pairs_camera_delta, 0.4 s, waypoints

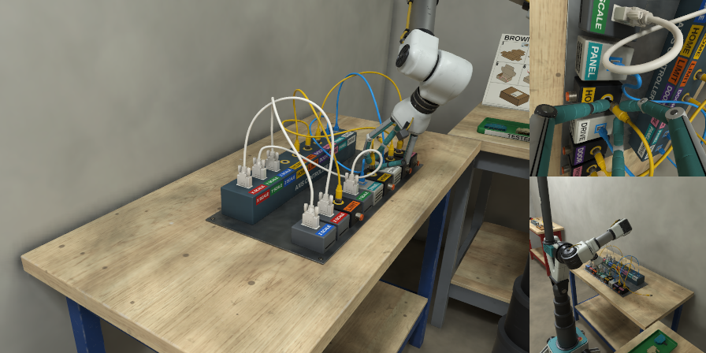R 270 -41 1172, -32 56 76, -47 -80 38, 17, tips 0 -19 200, 10 3 201, -12 8 202. Base. Camera 532, 0 -91 -41

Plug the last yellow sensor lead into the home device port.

position x=+0 y=+4 z=+2 rotation rx=-0.6 ry=+0.2 rz=-0.6 grip=-16 thumb thumb_x=+0 thumb_y=+0 thumb_z=+0 index index_x=-10 index_y=-1 index_z=-3 middle middle_x=+10 middle_y=-2 middle_z=-3 | base forward=+0 left=+1 turn_left=+0.0
